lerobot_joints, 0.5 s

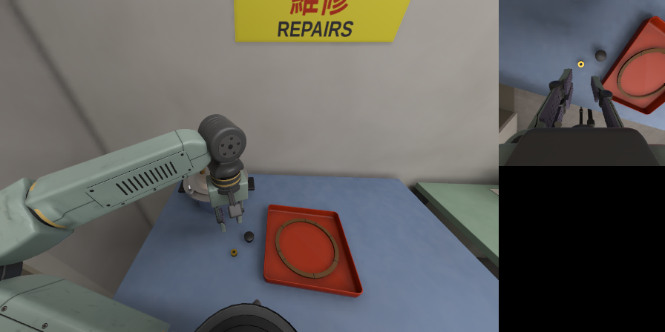R joints -80 106 61 135 58 97 103, 511 34 174, 1 0 -100, 26 -97 0, 32. Torso joints 619. Base. Camera 242 -4 561, 79 -4 -61, -5 -100 0
{"j1.pos": -80.1, "j2.pos": 106.3, "j3.pos": 60.9, "j4.pos": 135.3, "j5.pos": 58.2, "j6.pos": 97.5, "j7.pos": 103.3, "grip.pos": 27, "t1.pos": 618.7, "forward.pos": 0.0, "left.pos": 0.0, "turn_left.pos": 0.0}

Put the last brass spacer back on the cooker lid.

{"j1.pos": -81.4, "j2.pos": 100.2, "j3.pos": 78.6, "j4.pos": 145.0, "j5.pos": 74.9, "j6.pos": 88.1, "j7.pos": 94.5, "grip.pos": 27, "t1.pos": 618.2, "forward.pos": -0.1, "left.pos": 0.0, "turn_left.pos": 0.0}
